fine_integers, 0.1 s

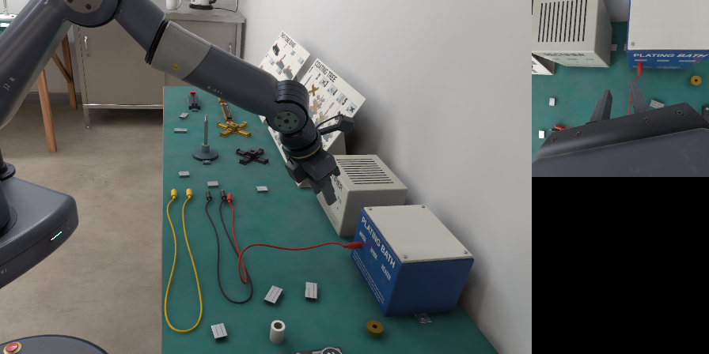R 636 335 171, 31 39 -87, 79 -62 0, 34. Base. Camera 767 -403 604, -29 83 -48, 92 37 9
63639,33495,17120,-25462,-12431,-6832,3372,0,0,0

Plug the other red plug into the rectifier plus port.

58821,35184,18927,-23023,-15663,-6033,3372,-1,4,0
